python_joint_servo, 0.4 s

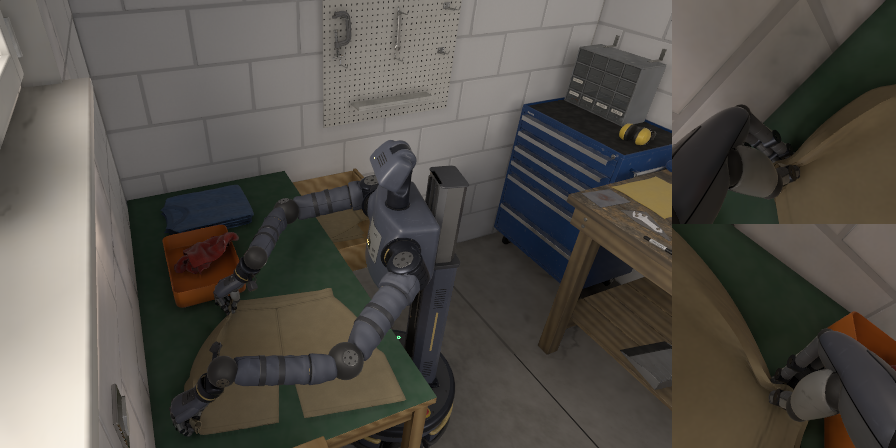R joints 80 4 -81 77 -136 82 -110, 616 78 183, 0 0 -100, 100 4 0, 0, tips 15 36 125, 22 51 126, 2 51 126, -13 48 122, -27 49 109. L joints 67 46 -44 53 59 -65 0, 706 468 183, 0 0 -100, -100 -4 0, 0, tips 17 -36 125, 22 -51 126, 3 -50 125, -12 -47 122, -27 -49 109. Torso joints 540. Base. Camera 458 1252 1333, -13 -81 -58, -99 16 1
right.servo_j([1.395, 0.070, -1.414, 1.343, -2.381, 1.436, -1.918])
right.gripper.move(0.000)
right.move_thumb(0.015, 0.036, 0.125)
right.move_index(0.022, 0.051, 0.126)
right.move_middle(0.002, 0.051, 0.126)
right.move_ring(-0.013, 0.048, 0.122)
right.move_little(-0.027, 0.049, 0.109)
left.servo_j([1.163, 0.798, -0.775, 0.933, 1.038, -1.126, 0.008])
left.gripper.move(0.000)
left.move_thumb(0.017, -0.036, 0.125)
left.move_index(0.022, -0.051, 0.126)
left.move_middle(0.003, -0.050, 0.125)
left.move_ring(-0.012, -0.047, 0.122)
left.move_little(-0.027, -0.049, 0.109)
torso.move(0.540)
base.move(0.000, 0.000, 0.000)

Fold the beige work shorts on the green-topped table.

right.servo_j([1.409, 0.077, -1.407, 1.364, -2.366, 1.457, -1.915])
right.move_thumb(0.019, 0.072, 0.107)
right.move_index(0.018, 0.029, 0.116)
right.move_middle(0.005, 0.040, 0.121)
right.move_ring(-0.012, 0.046, 0.121)
left.servo_j([1.176, 0.819, -0.769, 0.973, 1.038, -1.164, 0.025])
left.move_thumb(0.020, -0.068, 0.108)
left.move_index(0.019, -0.030, 0.116)
left.move_middle(0.004, -0.040, 0.120)
